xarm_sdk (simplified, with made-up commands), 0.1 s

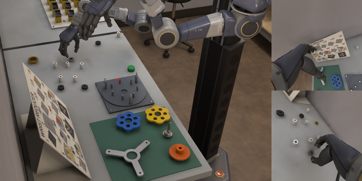R 419 -501 48, 0 0 -100, 100 6 0, 42, tips 15 18 124, 24 75 125, 6 76 125, -10 40 67, -21 39 59. L 572 -58 438, 0 0 -100, -100 0 0, 96, tips 15 12 123, 21 -106 124, 4 -106 125, -13 -107 122, -28 -104 102. Base. Camera 1252 922 1125, -52 -58 -63, -76 64 4
right.set_servo_cartesian([418.6, -500.9, 48.0, 180.0, 0.0, 93.2])
right.set_gripper_position(373)
right.move_thumb(15.2, 18.3, 124.0)
right.move_index(23.8, 75.3, 125.2)
right.move_middle(6.0, 75.7, 125.4)
right.move_ring(-9.8, 40.2, 66.5)
right.move_little(-21.3, 39.4, 59.2)
left.set_servo_cartesian([571.9, -57.8, 437.6, 179.9, 0.2, -90.0])
left.set_gripper_position(850)
left.move_thumb(15.0, 12.0, 123.1)
left.move_index(21.1, -105.6, 124.2)
left.move_middle(4.0, -106.2, 125.3)
left.move_ring(-12.6, -106.9, 121.5)
left.move_little(-28.2, -104.4, 102.2)
base.move(0.0, 0.0, 0.0)

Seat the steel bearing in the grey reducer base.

right.set_servo_cartesian([419.0, -501.1, 39.0, 180.0, 0.0, 93.2])
right.set_gripper_position(370)
right.move_thumb(15.2, 18.9, 124.3)
right.move_index(23.8, 74.9, 125.7)
right.move_middle(6.0, 75.6, 125.4)
right.move_ring(-9.9, 41.0, 66.2)
right.move_little(-20.8, 39.4, 59.9)
left.set_servo_cartesian([571.9, -57.8, 437.6, 179.9, 0.1, -90.0])
base.move(0.1, -0.1, 0.0)
